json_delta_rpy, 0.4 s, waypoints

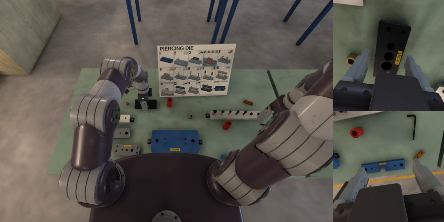R 306 -449 1099, 0 0 -100, 0 -100 0, 94. L 524 116 896, -1 0 -100, -100 3 1, 72. Base. Head -1 61. Camera 8 -2 1719, 48 0 -88, -1 -100 0

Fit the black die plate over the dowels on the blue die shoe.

{"right": {"position": {"x": 0.1, "y": 0.0, "z": -0.1}}, "left": {"position": {"x": 0.2, "y": -1.2, "z": -20.9}, "rotation": {"roll": 0.0, "pitch": -0.1, "yaw": 0.0}}, "head": {"pan": -0.1, "tilt": 0.0}}
